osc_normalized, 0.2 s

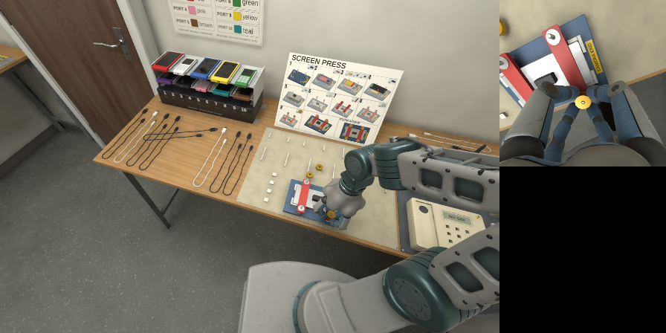R 335 -39 57, -1 0 -100, -98 -19 1, 24, tips 0 -21 158, 22 0 158, 0 22 158, -21 0 158. Base. Camera 13 173 690, 59 8 -80, 13 -99 0

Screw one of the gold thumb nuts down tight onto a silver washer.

[0.002, 0.001, 0.002, 0.000, -0.001, -0.566, 0.92, 0.000, 0.055, -0.016, -0.039, 0.000, -0.028, 0.000, -0.081, -0.031, 0.067, 0.000, -0.034, 0.000, 0.000, 0.000]
